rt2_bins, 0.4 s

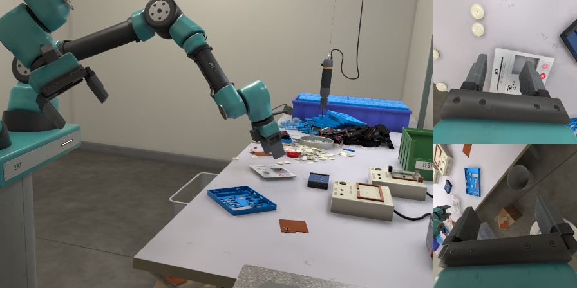R 419 -360 239, 65 -3 -76, -56 -69 -46, 94. L 825 145 60, 39 18 -90, 43 -90 0, 56. Camera 787 -1187 384, -11 97 -23, 99 12 6

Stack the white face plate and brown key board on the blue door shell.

0 128 128 128 128 128 128 0 132 128 104 128 128 128 102
